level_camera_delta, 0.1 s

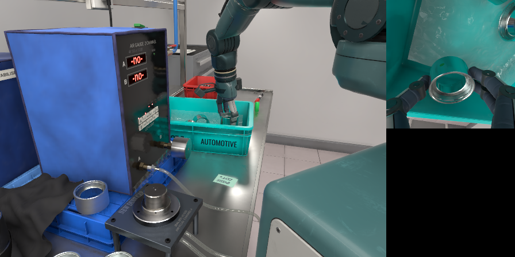R 106 276 722, 14 98 15, -27 -11 96, 45, tips 0 -30 122, 10 28 123, -10 30 123. Camera 1187, 0 39 92, 100 0 0

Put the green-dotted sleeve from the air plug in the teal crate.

R507535501501505499486t500530490i500479494m500476493
